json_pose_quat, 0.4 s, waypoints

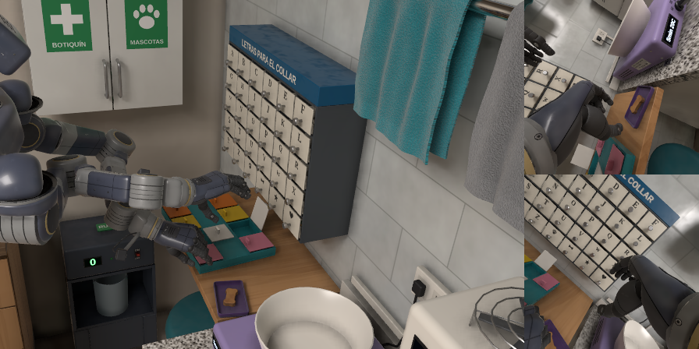R 513 -125 301, 56 12 -82, 78 25 57, 69, tips 15 5 125, 21 89 125, 4 89 125, -13 90 121, -27 90 109. L 467 -68 103, 58 0 -82, -59 69 -42, 27, tips 15 -18 125, 15 -76 126, 6 -43 74, -10 -40 66, -21 -39 59. Camera 123 -1153 965, 37 80 -47, 92 -39 7
{"right": {"position": [0.513, -0.125, 0.301], "rotation": [0.199, 0.567, 0.767, 0.226], "gripper": 0.069, "thumb": [0.015, 0.005, 0.125], "index": [0.021, 0.089, 0.125], "middle": [0.004, 0.089, 0.125], "ring": [-0.013, 0.090, 0.121], "little": [-0.027, 0.090, 0.109]}, "left": {"position": [0.467, -0.068, 0.103], "rotation": [0.277, -0.374, 0.877, -0.120], "gripper": 0.027, "thumb": [0.015, -0.018, 0.125], "index": [0.015, -0.076, 0.126], "middle": [0.006, -0.043, 0.074], "ring": [-0.010, -0.040, 0.066], "little": [-0.021, -0.039, 0.059]}}

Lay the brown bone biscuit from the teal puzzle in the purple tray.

{"done": true}
